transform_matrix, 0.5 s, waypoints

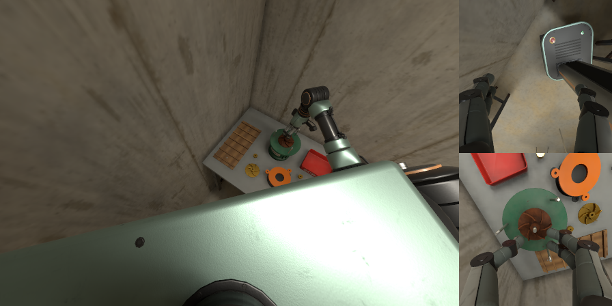R 461 -419 213, 0 1 -100, -40 91 1, 36, tips 0 -27 145, 12 26 147, -12 26 146. L 71 275 53, 0 0 -100, -27 -96 0, 126, tips 0 75 146, 12 -74 147, -12 -74 147. Base. Camera 113 -14 867, 42 -10 -90, -23 -97 0
right matrix: -0.915 -0.404 -0.002 0.461 -0.404 0.915 0.005 -0.419 0.000 0.006 -1.000 0.213; gripper: 0.036; thumb: 0.000 -0.027 0.145; index: 0.012 0.026 0.147; middle: -0.012 0.026 0.146
left matrix: 0.963 -0.269 -0.001 0.071 -0.269 -0.963 0.002 0.275 -0.002 -0.001 -1.000 0.053; gripper: 0.126; thumb: 0.000 0.075 0.146; index: 0.012 -0.074 0.147; middle: -0.012 -0.074 0.147
base: 0.000 0.000 0.000

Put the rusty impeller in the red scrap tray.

right matrix: -0.915 -0.403 0.006 0.468 -0.403 0.915 -0.002 -0.420 -0.005 -0.004 -1.000 0.209; middle: -0.012 0.027 0.146
left matrix: 0.963 -0.269 0.000 0.070 -0.269 -0.963 0.002 0.275 -0.001 -0.002 -1.000 0.053; thumb: 0.000 0.075 0.145
